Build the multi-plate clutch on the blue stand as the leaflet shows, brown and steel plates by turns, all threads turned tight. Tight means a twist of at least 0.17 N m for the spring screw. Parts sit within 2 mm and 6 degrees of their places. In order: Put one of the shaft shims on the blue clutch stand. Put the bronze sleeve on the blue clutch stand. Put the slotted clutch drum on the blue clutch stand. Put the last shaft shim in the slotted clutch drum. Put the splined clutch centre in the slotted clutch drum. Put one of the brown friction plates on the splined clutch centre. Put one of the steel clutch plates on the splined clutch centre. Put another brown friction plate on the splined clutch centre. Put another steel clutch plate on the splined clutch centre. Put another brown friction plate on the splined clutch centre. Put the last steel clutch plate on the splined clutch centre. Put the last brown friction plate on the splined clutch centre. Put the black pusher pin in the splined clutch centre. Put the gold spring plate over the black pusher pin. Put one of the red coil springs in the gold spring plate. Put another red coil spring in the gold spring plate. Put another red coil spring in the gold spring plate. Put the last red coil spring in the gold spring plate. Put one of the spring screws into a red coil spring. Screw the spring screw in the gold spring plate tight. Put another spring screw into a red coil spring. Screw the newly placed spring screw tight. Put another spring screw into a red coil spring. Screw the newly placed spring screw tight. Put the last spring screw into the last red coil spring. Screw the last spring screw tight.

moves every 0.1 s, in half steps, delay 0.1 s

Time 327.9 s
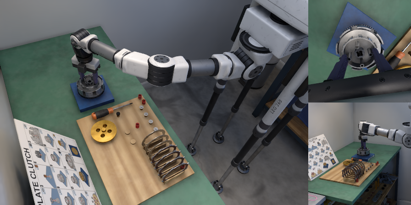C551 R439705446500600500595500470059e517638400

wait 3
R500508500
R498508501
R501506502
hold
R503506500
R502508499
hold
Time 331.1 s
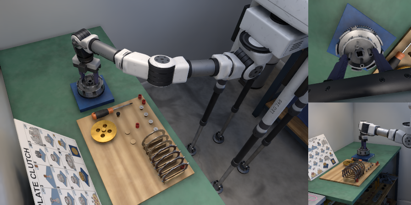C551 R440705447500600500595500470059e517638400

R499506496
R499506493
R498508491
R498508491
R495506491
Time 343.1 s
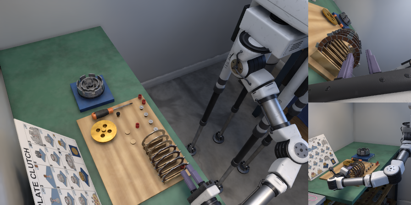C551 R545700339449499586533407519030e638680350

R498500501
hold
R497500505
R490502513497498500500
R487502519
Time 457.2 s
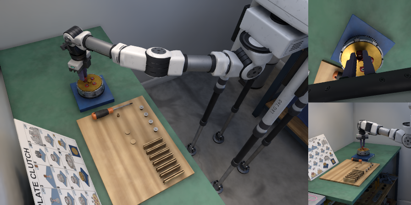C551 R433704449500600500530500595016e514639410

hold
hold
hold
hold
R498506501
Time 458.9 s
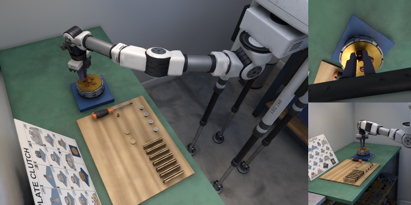C551 R433704449500600500530500595016e514639411

R497508500
R496508501
R497508503
hold
R500508503
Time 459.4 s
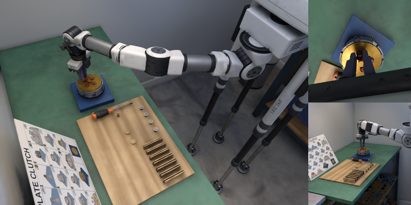C551 R432704449501600500530500595016e514639411

R501508504
R504508505
hold
R504508502
R505508503
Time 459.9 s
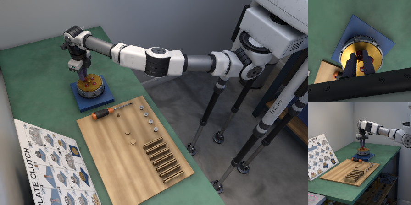C551 R433704449500600500530501595016e514639410

R507508502
R506510501
R504510499
R503508497
R502508496
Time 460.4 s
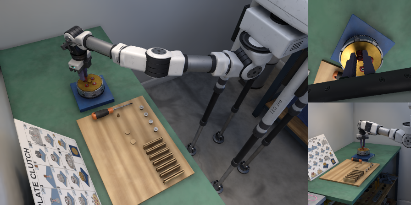C551 R433704449499600500530500595016e515639409

R499510496
hold
R496508495
R493508495
R493508495
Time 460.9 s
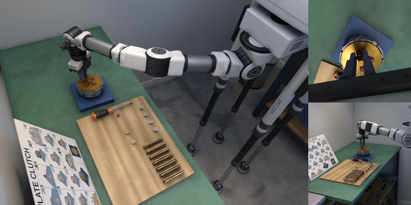C551 R432705448501600500530500595016e514639410

R500504500
R503502500
R501504502
R500506500502500499500
R500508500
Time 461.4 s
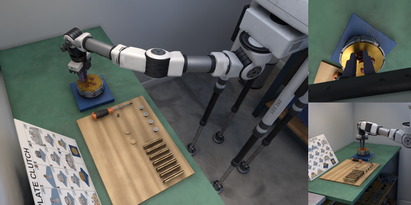C551 R433706448501600500530500595016e514640410

R500508500
R500508500
R500508500
R500510500
R500510500
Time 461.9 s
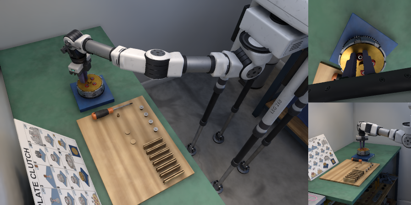C551 R433708448501600500530499595016e514641410

R500510500
R500512500
R500514500
hold
hold
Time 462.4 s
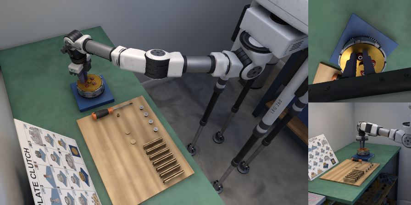C551 R433708448501600500530500595016e514641411

R501512502
hold
R500510500499500498500
R500502500500500500500
hold
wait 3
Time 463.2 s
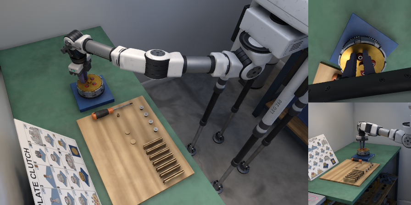C551 R433708448501600500530500595016e514641410

R498502501500500500510
R498502501500500500508
hold
hold
hold
hold
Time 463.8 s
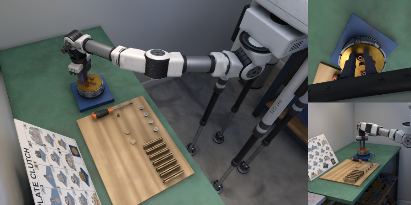C551 R432708448501600500530500595024e514641411

R499496498
R499486498
R512474496500506500508
R540470486500518500500
R567474474500532500500
R587486465500542500500
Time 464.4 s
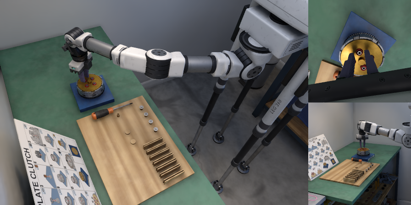C551 R437704446500600500538500592025e517636400

R596498463502546499500
R601508462502548499500
R600514465502548499500
R602518463499548498500
R599520463499548498500
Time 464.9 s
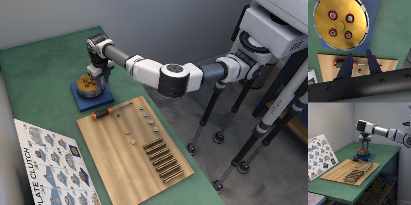C551 R462704437500600500572500570032e530631376

R599520463502548499500
R597522464502548499500
R597528464502548499500
R593534465499546498500
R592538467499544498500
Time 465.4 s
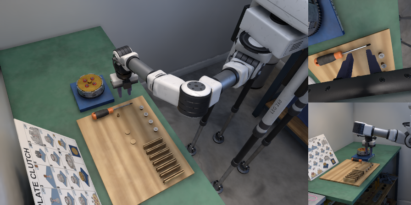C551 R486710428499600500594500533032e546631359

R578540472500538500500
R556538480502526499500
R531530488502514499500
R513516494
R504504499499502498500
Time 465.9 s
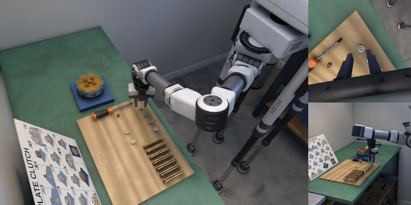C551 R501719422500600501600500509032e554633353

hold
hold
R500510503
R499518506
R499524506
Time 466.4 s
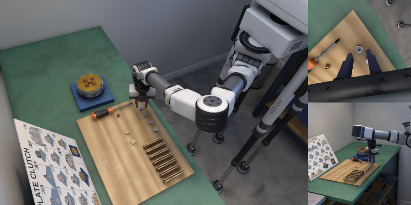C551 R502721422500600500600500509032e553634353

R500522503
R498514501
hold
hold
R500500500500500500468
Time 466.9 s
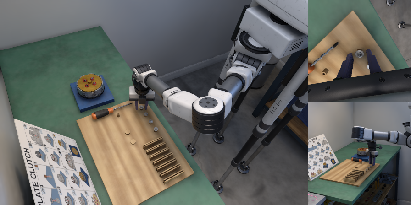C551 R501724423500600500600500509032e552636354

hold
hold
hold
hold
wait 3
R502480499
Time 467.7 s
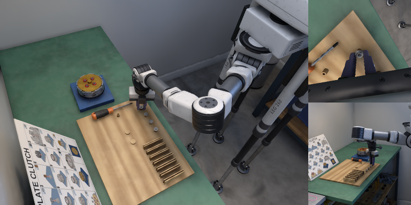C551 R501724423500600500600500509018e552636354

R496458501
R468448508500506500500
R436452516500512500500
R410460522500516500500
R401466524498516501500
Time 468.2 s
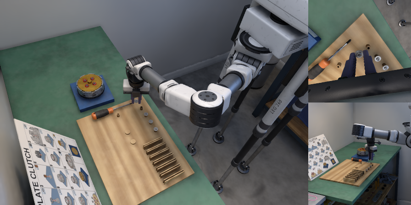C551 R490713426501600500600499502018e547632358

R401466524500516503500
R402462523500518503500
R402458523500518500500
R401460524500518500500
R401464524498516501500
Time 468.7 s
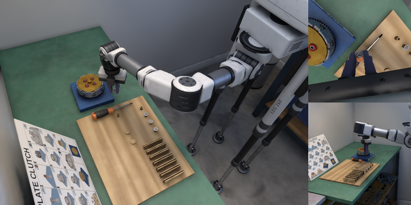C551 R465703432501600500599499486018e532632373

R399470525500516503500
R398480527500518503500
R401494524500518503500
R421508518498514501500
R446516513498508501500
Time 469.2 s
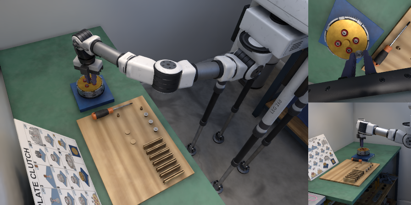C551 R441699438501600500596499472018e520636394

R474512506
R490504500500502503500
hold
R502500499500500500500
R500502500
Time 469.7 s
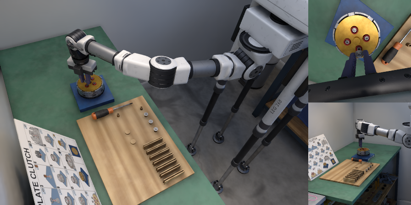C551 R438701439500600500595500470018e518637397

hold
R497504500
R497506500
R498510501
R500510500
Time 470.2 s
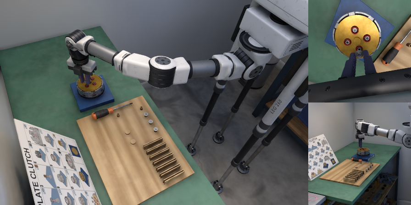C551 R437702439500600500595500470018e518638398

R500510500
R500510500
R500510500
R500510500
R500510500
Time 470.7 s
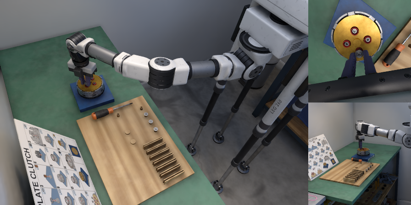C551 R437705439500600500595500470018e518640398

R500510500
R500510500
hold
hold
R498504501500544500500
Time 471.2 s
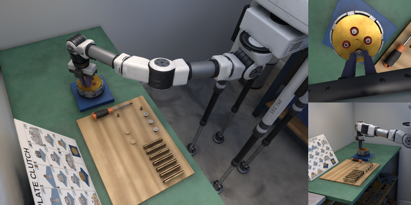C551 R437706439500600500595500470018e518640398

R497504503500588500500
R497504503500610500500
R497504503500606500510
R498504504500578500507
hold
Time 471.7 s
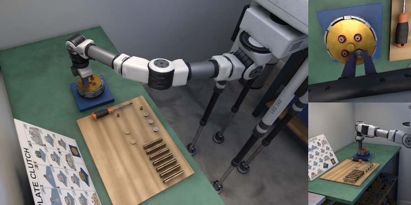C551 R437707439500600500546500411028e517642399

R500502500500472500500
R502500496500418500500
R503500495500390500500
R505500496500384500500
R504502499500384500500
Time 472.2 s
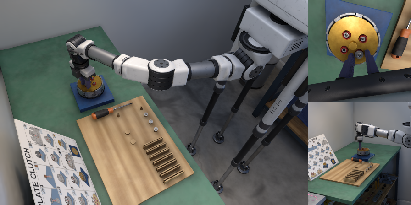C551 R437707439500600500590500456025e518641398

R504502499500384500500
R504502499500384500500
R504500499501390502474
R504500502501420502500
R501500502500462500500
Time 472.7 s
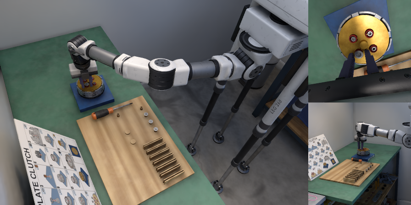C551 R438707439500600500588500547019e518640397

R498500501500526500500
R497500500500582500500
R494500499500612500500
R496500501500618500500
R496500501500616500500
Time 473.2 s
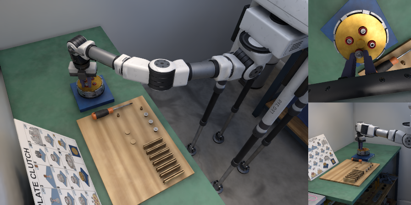C551 R437707439500600500599500485018e518641397

R497500503500616500500
R497500503497616500500
R498500504498610501510
R498500504500580500507
R500500503500538500500
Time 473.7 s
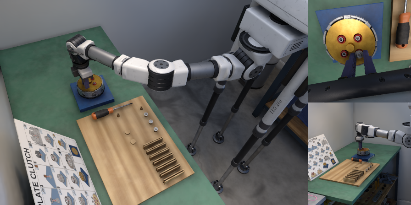C551 R436707439500600500546500411018e517642398

R502500499500474500500
R502500496500418500500
R503502495500388500500
R503502497502384499500
R504502499502384499500
